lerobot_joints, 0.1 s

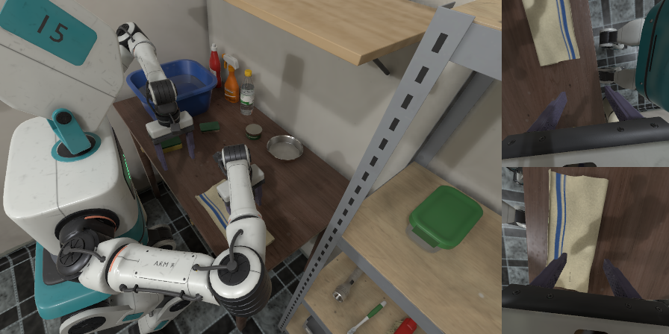R joints 112 42 -104 115 -83 80 -27, 435 -155 64, 15 2 -99, 98 14 15, 84. L joints 123 32 -97 126 -61 83 8, 297 88 122, 0 -1 -100, -99 -14 0, 88. Torso joints 195. Base. Camera 205 -567 769, 34 59 -73, 89 -45 5
{"right_j1.pos": 112.1, "right_j2.pos": 42.2, "right_j3.pos": -104.3, "right_j4.pos": 115.3, "right_j5.pos": -82.8, "right_j6.pos": 80.0, "right_j7.pos": -27.0, "right_grip.pos": 66, "left_j1.pos": 123.5, "left_j2.pos": 32.0, "left_j3.pos": -97.0, "left_j4.pos": 125.9, "left_j5.pos": -60.7, "left_j6.pos": 82.6, "left_j7.pos": 8.5, "left_grip.pos": 69, "t1.pos": 194.6, "forward.pos": 0.0, "left.pos": 0.0, "turn_left.pos": 0.0}

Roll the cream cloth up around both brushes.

{"right_j1.pos": 110.8, "right_j2.pos": 42.2, "right_j3.pos": -105.9, "right_j4.pos": 116.0, "right_j5.pos": -84.8, "right_j6.pos": 78.1, "right_j7.pos": -26.2, "right_grip.pos": 61, "left_j1.pos": 123.5, "left_j2.pos": 32.0, "left_j3.pos": -97.1, "left_j4.pos": 125.8, "left_j5.pos": -60.7, "left_j6.pos": 82.6, "left_j7.pos": 8.5, "left_grip.pos": 69, "t1.pos": 194.4, "forward.pos": 0.0, "left.pos": 0.0, "turn_left.pos": 0.0}
